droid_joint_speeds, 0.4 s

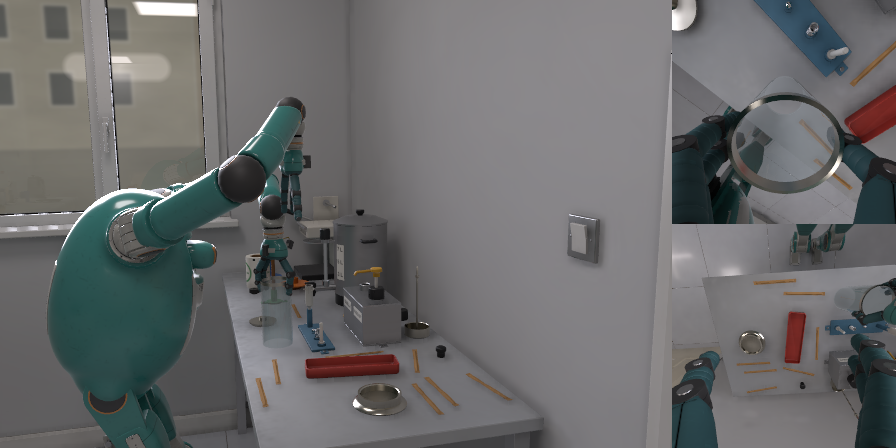R joints 112 73 -56 103 120 -115 -25, 380 -220 442, 0 0 -100, 0 100 0, 126, tips 0 -75 146, 12 74 147, -12 74 147. L joints 110 44 -87 115 -80 76 42, 361 27 189, 1 0 -100, 64 -76 0, 80, tips 0 51 145, 12 -47 147, -12 -47 147. Torso joints 473. Base. Camera 166 -1615 614, 22 96 -15, 97 -23 -2

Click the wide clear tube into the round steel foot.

[0.01, 0.00, 0.00, 0.00, 0.00, 0.00, 0.00, 0.00, 0.000, 0.000, 0.000, 0.000, 0.000, 0.000, 0.000, 0.000, 0.000, 0.02, 0.00, 0.01, -0.01, 0.03, 0.01, 0.00, 0.48, 0.000, 0.000, 0.000, 0.000, 0.000, 0.000, 0.000, 0.000, 0.000, -0.001, 0.000, 0.000, 0.000]
